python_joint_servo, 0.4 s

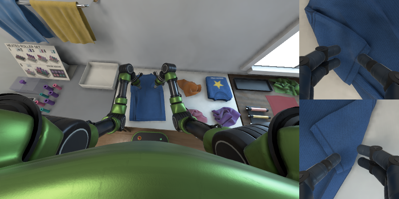R joints -14 17 90 30 -109 69, 573 -61 847, 29 -5 -96, 62 -75 23, 26, tips 0 -22 145, 12 21 146, -12 21 147. L joints -5 13 95 29 -113 61, 564 142 842, 31 6 -95, -61 -75 -25, 26, tips 0 22 146, 12 -21 146, -12 -21 146. Torso joints 617. Base. Head 3 66. Camera 93 3 1600, 41 2 -91, 5 -100 0
right.servo_j([-0.248, 0.300, 1.573, 0.519, -1.900, 1.198])
right.gripper.move(0.026)
right.move_thumb(0.000, -0.022, 0.145)
right.move_index(0.012, 0.021, 0.146)
right.move_middle(-0.012, 0.021, 0.147)
left.servo_j([-0.086, 0.224, 1.663, 0.508, -1.965, 1.058])
left.gripper.move(0.026)
left.move_thumb(0.000, 0.022, 0.146)
left.move_index(0.012, -0.021, 0.146)
left.move_middle(-0.012, -0.021, 0.146)
torso.move(0.617)
base.move(0.000, 0.000, 0.000)
head.move(0.049, 1.151)

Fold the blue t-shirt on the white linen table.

right.servo_j([-0.212, 0.357, 1.487, 0.622, -1.883, 1.413])
left.servo_j([-0.071, 0.294, 1.553, 0.615, -1.953, 1.305])
left.move_middle(-0.012, -0.020, 0.146)
